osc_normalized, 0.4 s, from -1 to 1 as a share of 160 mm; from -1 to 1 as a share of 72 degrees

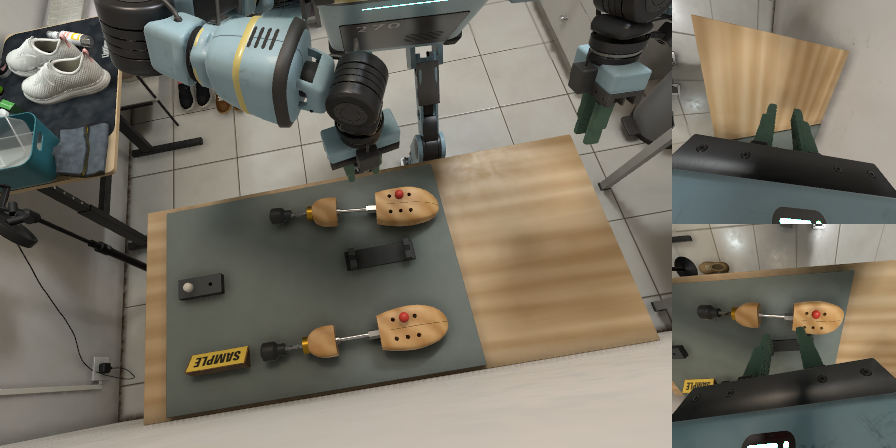R 462 -105 170, 1 -1 -100, -27 96 -1, 34. L 442 263 200, 43 3 -90, 90 3 43, 22. Base. Camera 793 -101 787, -35 -8 -93, 4 99 -10

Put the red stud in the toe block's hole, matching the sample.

[0.004, -0.218, 0.178, -0.006, 0.000, 0.000, 0.38, 0.000, 0.000, 0.000, 0.000, 0.000, 0.000, 0.60, 0.000, 0.000, 0.000]
